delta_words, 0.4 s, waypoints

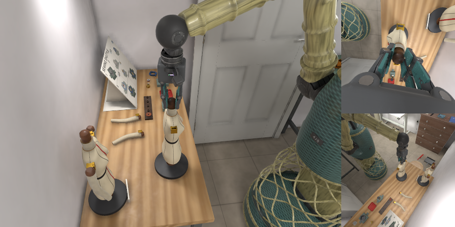R 4 464 579, 0 100 1, -100 0 7, 26. Base. Camera 1614, 0 67 74, 100 0 0

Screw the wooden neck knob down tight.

R right 1 up 2 near 1 cw 1 close 12 B500500500
